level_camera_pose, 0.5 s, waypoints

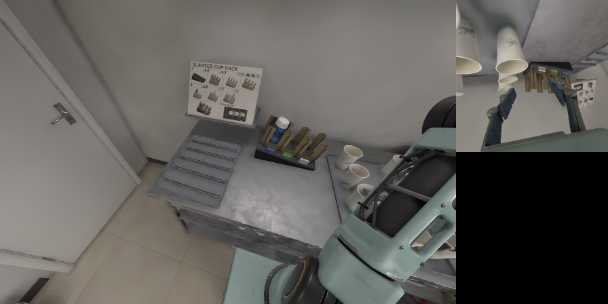R 554 501 279, -21 54 81, -97 -1 -25, 84. Base. Head 17 47. Camera 1570, 0 73 68, 100 0 0
R638625320479554581403499475084 B500500500 E500500

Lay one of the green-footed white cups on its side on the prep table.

R638631321479554581403500475041
